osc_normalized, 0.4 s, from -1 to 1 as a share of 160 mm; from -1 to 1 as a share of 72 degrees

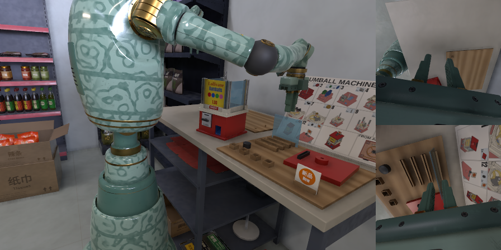R 563 -337 970, 0 0 -100, 100 6 0, 16. L 507 339 1187, 0 0 -100, 95 -30 0, 30. Base. Camera -174 -877 1143, 45 84 -29, 88 -47 3

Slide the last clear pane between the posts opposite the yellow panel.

[0.005, 0.004, -0.253, 0.000, 0.000, 0.000, 0.63, 0.000, 0.000, 0.000, 0.000, 0.000, 0.000, 0.46, 0.000, 0.000, 0.000]
